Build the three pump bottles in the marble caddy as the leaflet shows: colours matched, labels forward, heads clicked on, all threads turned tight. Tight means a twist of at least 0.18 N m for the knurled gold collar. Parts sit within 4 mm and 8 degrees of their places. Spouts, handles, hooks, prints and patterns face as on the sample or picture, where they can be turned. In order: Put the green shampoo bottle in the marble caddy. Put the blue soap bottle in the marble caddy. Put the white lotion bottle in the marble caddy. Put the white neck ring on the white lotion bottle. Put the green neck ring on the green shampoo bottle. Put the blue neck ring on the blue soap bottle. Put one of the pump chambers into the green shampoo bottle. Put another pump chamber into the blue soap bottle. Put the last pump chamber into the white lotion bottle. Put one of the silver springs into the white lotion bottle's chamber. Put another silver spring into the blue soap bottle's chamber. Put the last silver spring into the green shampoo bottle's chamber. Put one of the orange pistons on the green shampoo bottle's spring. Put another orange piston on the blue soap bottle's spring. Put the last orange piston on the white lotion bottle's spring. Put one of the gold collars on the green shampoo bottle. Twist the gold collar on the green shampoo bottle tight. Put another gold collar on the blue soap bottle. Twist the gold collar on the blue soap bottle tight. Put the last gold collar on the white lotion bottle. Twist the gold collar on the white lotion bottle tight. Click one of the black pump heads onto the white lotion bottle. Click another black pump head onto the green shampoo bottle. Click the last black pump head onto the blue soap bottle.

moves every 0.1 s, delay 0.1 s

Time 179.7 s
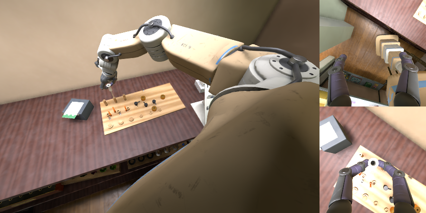C553 R428622382463588529562500578014t500485646i500516646e502540342 L386546231500600500567500574126t500575646i500426647e408477180 E452553

R510460506500501500500
R519459513500503500500
R534464523499508499500t500505498i500492497
R545471531499513499500t500507497i500490496
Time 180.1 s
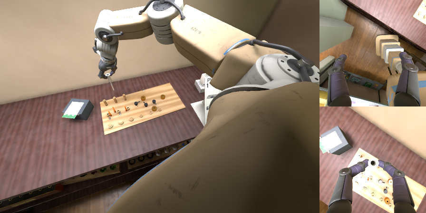C553 R433605386464588531565500576014t500485646i500516646e508529346 L386546231500600500567500574126t500575646i500426647e408477181 E452553

R551479534500519500500t500508497i500488495
R555485534500524500500t500506497i500490496
R557490532500526500500t500507497i500489496
R557492530500525500500t500508497i500487495
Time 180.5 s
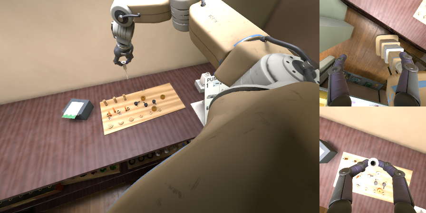C553 R456597401474588540585501553013t500486646i500515646e521523352 L386545231500600500567500574126t500575646i500426647e407477180 E452553

R558494527500525499500t500507497i500489496
R559495525500525499500t500506498i500491497
R559496523500525499500t500507497i500489496
R562496521500526499500t500506498i500491497
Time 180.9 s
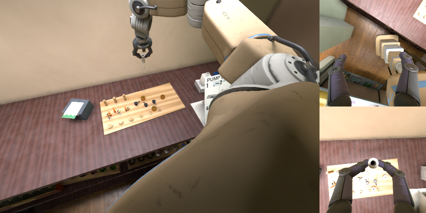C553 R481595413491588546598501518013t500486646i500515646e533522355 L386546231500600500567500574126t500575646i500426647e407477180 E452553

R562495518500526500500t500505498i500492497
R562494515500525500500i500493498
R563494512501525499500t500504499i500494498
R565495510501526499500
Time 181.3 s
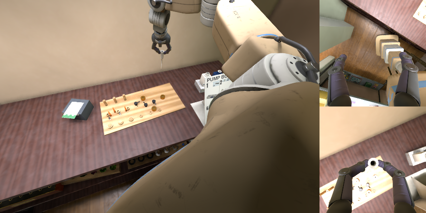C553 R509594421509588546598501480013t500485646i500516646e543522357 L386545231500600500567500574126t500575646i500426647e407477180 E452553

R563495507500526499500t500505498i500492497
R563495505500525499500i500494498
R564495502500525499500i500492497
R566495499500526500500t500504499i500494498
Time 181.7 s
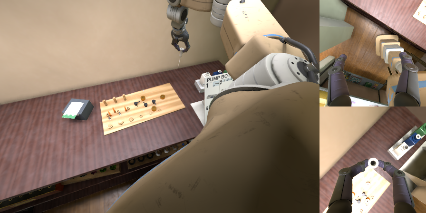C553 R537592424526588539583500445013t500485646i500516646e551523357 L386545231500600500567500574126t500575646i500426647e407477180 E452553

R566495496500526500500i500493498
R563496495501524499500
R562500493501520499500t500506498i500491497
R557506491500515499500t500507497i500490496
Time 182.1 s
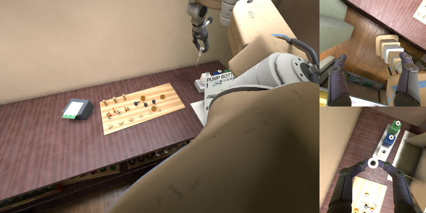C553 R566592423538589527557501418014t500485646i500516646e557523356 L385545231500600500567500574126t500575646i500426647e407477180 E452553

R546512491500509499500t500506498i500491497
R532516492500505499500t500505498i500493497
R517515494t500504499i500494498
R505511497
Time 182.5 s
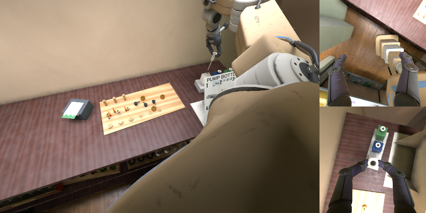C553 R583598420542588521546500411013t500485646i500515646e565526355 L385545231500600500567500574126t500575646i500426647e407477180 E452553

R500505497
hold
R500498498
hold
hold
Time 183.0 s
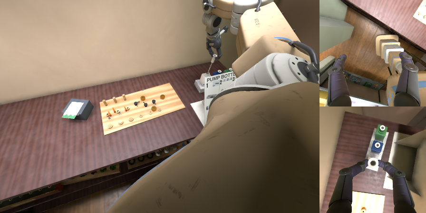C553 R584600420542588522547500412014t500485646i500516646e566528355 L385545231500600500567500574126t500575646i500426647e407477180 E452553

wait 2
R499498497
R498497497
R498497497
hold
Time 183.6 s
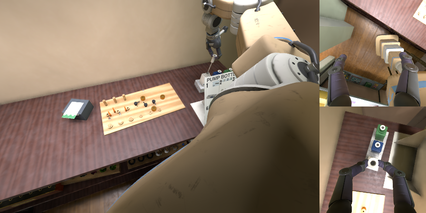C553 R583600420542588522547500412014t500485646i500516646e566528355 L385545231500600500567500574126t500575646i500426647e407477180 E452553

hold
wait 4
R500507498
R500516498
R500521498e497507501 Le501500503
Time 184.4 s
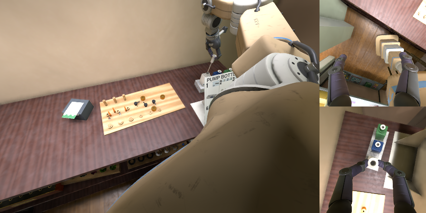C553 R583602420542588522547500412014t500485646i500516646e566528355 L385545231500600500567500574126t500575646i500426647e407477181 E452553

R500524498501500501500
R500525498t500505498i500493498
R501526497t500507497i500491497
R500525498t500508497i500490496
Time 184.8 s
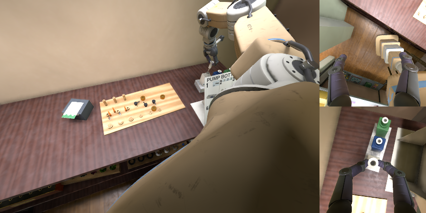C553 R583613420541588522547500411013t500485646i500516646e565533356 L385545231500600500567500574126t500575646i500426647e407477180 E452553

R500524498t500508497i500488496
R500521498t500509496i500486494
R500517498t500508497i500488496
R500511498t500504499i500493498e494513500
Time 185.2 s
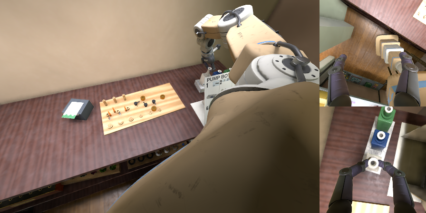C553 R583624420541588522547500411012t500486646i500515646e562539356 L385545231500600500567500574126t500575646i500426647e407477180 E452553

R500505498i500494498e496510499
hold
hold
R500498497
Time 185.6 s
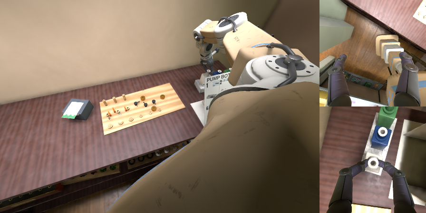C553 R583628420541588522547500412013t500485646i500516646e561542356 L385545231500600500567500574126t500575646i500426647e407477180 E452553

hold
R500498498
hold
hold
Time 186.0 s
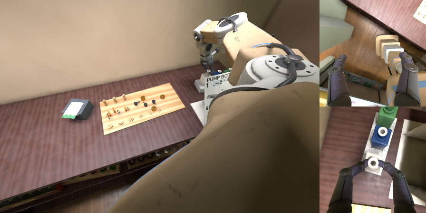C553 R583628420541588522547501412013t500485646i500516646e561542356 L385545231500600500567500574126t500575646i500426647e407477180 E452553

Rt500503498i500495498
Rt500501500i500498500
Rt500499500i500501500
Rt500497500i500503500
Rt500495500i500505500
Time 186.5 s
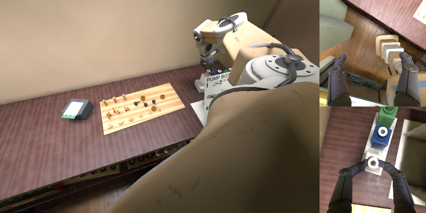C553 R583628420541588522547501412015t500484646i500516647e561543356 L385545231500600500567500574126t500575646i500426647e407477180 E452553

Rt500492500i500507500
Rt500494500i500504500
hold
hold
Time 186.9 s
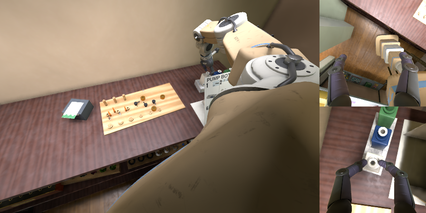C553 R583628420541588522547501412028t500477646i500522647e561543356 L385545231500600500567500574126t500575646i500426647e407477180 E452553

hold
hold
hold
R499489497t500496500i500505500
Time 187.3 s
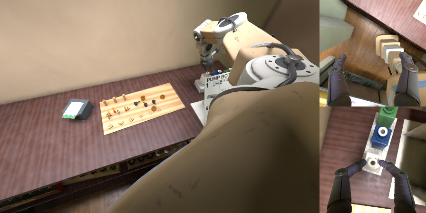C553 R583628420541588522547501412029t500476646i500522647e561543356 L385545231500600500567500574126t500575646i500426647e407477180 E452553

R495480495
R481476489500499500500i500504500
R465477481500496500500
R451483474500492499500
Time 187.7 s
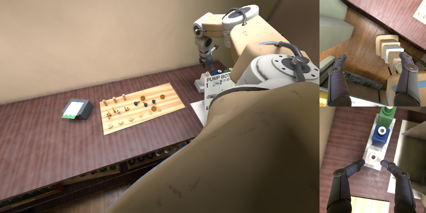C553 R577621417541588523548501412037t500473646i500527647e564538356 L385545231500600500567500574126t500575646i500426647e407477180 E452553

R442492470500487499500
R439499469499483500500
R438502469499480500500e484494504 Le500500504
R438504468499479500500e476491504
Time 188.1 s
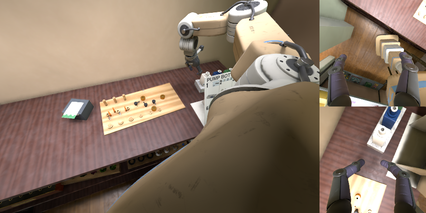C553 R552618406535588532566501425038t500472646i500527647e566534355 L385545231500600500567500574126t500575646i500426647e407477181 E452553

R439504468499479500500e470493505
R439505468499478500500e465496505
R438504468499478500500e463499503
R439504469499479501500e457495501
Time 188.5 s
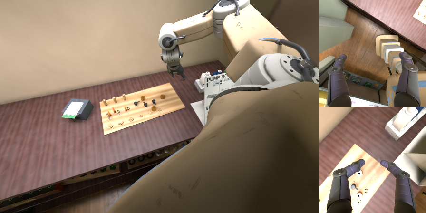C553 R525620394524588542587500450038t500472646i500527647e554531358 L385545232500600500567500574126t500575646i500426647e407477181 E452553

R439504469499478501500e455493498
R440503469499478500500
R439503469500478500500
R438504470500478501500
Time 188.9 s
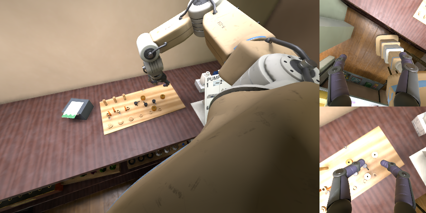C553 R498622381509588546598500480038t500472646i500527647e536529357 L386545232500600500567500574126t500575646i500426647e408477181 E452553

R440504470499479501500
R441504470500479500500
R441504471500478500500
R441505472500478501500
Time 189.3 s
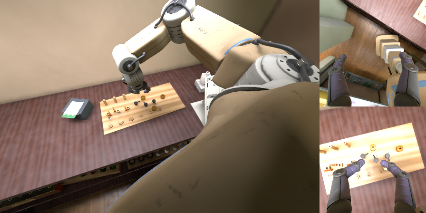C553 R471625369495588547599499513038t500472646i500527647e517531352 L386545231500600500567500574126t500575646i500426647e408477181 E452553

R441508471500479501500
R440512471500478501500
R443517473500479501500
R448524476500482501500
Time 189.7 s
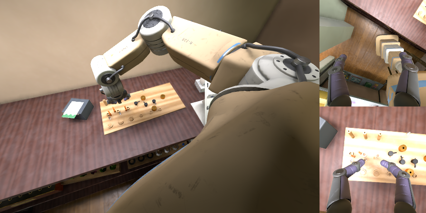C553 R444629357480588542590499544038t500472646i500527647e502536343 L386545231500600500567500574126t500575646i500426647e408477181 E452553

R454531478500486501500
R468533484500491501500
R482532491
R493524498500498502500
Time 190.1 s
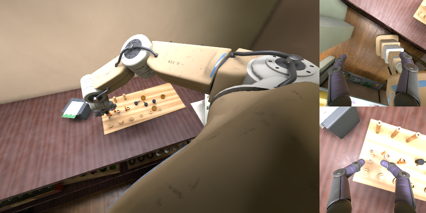C553 R427643348473589538581499559038t500472646i500527647e490547329 L386545231500600500567500574126t500575646i500426647e409477181 E452553

R500515501
R503507501
hold
hold
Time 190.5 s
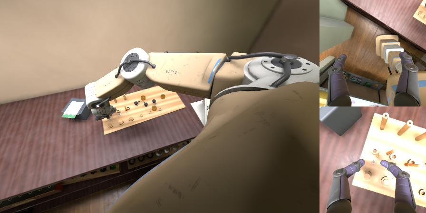C553 R425649347472588537580500560038t500472646i500527647e489553325 L386545231500600500567500574126t500575646i500426647e408477181 E452553

hold
hold
R502499501
R503499502
R504499502
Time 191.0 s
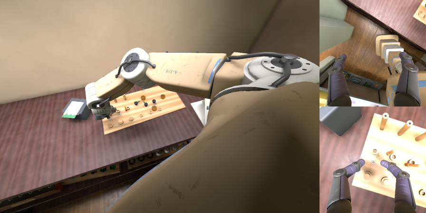C553 R425650348471588537580500560038t500472646i500527647e489553325 L386545231500600500567500574126t500575646i500426647e408477181 E452553

hold
hold
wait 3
R502503500t500505500i500495500
R501508500
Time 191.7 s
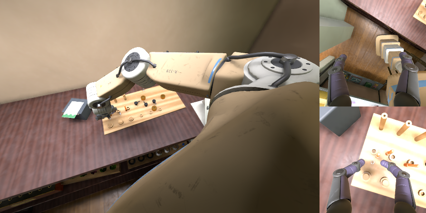C553 R426650348471588537580500560038t500472646i500527647e489553326 L386545231500600500567500574126t500575646i500426647e408477181 E452553

R501512499t500506500i500495500
R501513499t500505500i500495500
R502510500t500505500i500495500
R502507500t500503499i500496499
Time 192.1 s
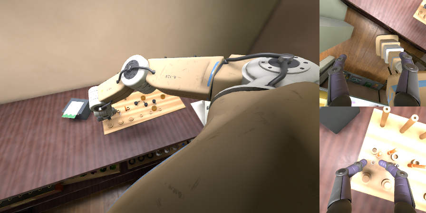C553 R425655348472588537580500560026t500479646i500522647e489558322 L386545231500600500567500574126t500575646i500426647e408477181 E452553

R502503499t500507498i500490497
Rt500503499i500497499
Rt500505499i500493498
Rt500497501i500504502
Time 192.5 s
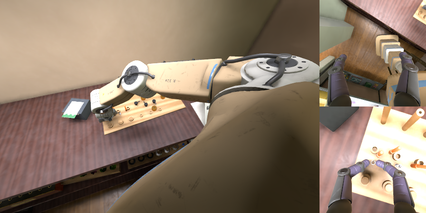C553 R425657348472588537580500560012t500485645i500514645e489560321 L386545231500600500567500574126t500575646i500426647e408477181 E452553

Rt500502501i500499502
Rt500502501i500499502
Ri500496501
Rt500504500i500495500
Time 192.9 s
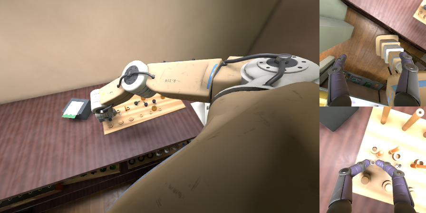C553 R425657348471588537580500560011t500486646i500514647e489560321 L386545231500600500567500574126t500575646i500426647e408477181 E452553

Rt500501500i500499499
Rt500504498i500494497
Rt500507497i500488495
Rt500509496i500485494
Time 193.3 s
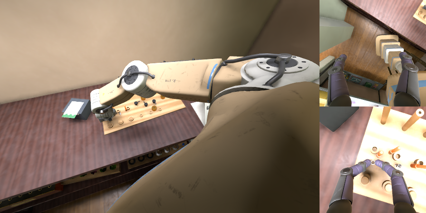C553 R425657348471588537580500560008t500488646i500513647e489560321 L386545231500600500567500574126t500575646i500426647e408477181 E452553

hold
Rt500509496i500486494
hold
hold
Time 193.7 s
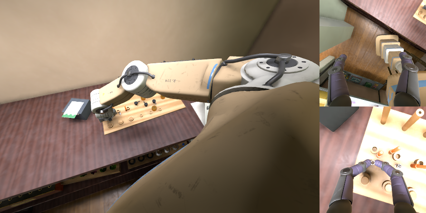C553 R425657348472588537580500560006t500488645i500511646e489560321 L386545231500600500567500574126t500575646i500426647e408477181 E452553

R502490500
R503479500e502488511
R508466503500501500500e507477522
R516457507500503500500
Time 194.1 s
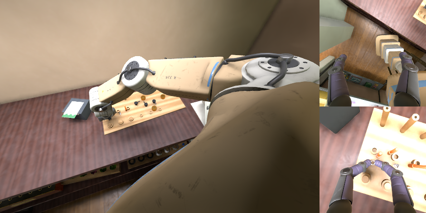C553 R426654348471588538580500560006t500489645i500511646e489557324 L386545231500600500567500574126t500575646i500426647e408477181 E452553

R529454512500506500500
R542456518500510499500
R551464523499515499500
R555471525499519499500
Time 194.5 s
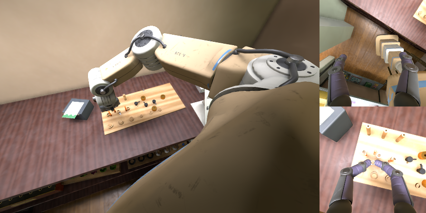C553 R437635353474588540585500553006t500489645i500511646e498543338 L386546231500600500567500574126t500575646i500426647e408477181 E452553

R558477526500520499500
R559482527500521499500
R562486528500521499500e531484517
R561488527500521499500e530483514
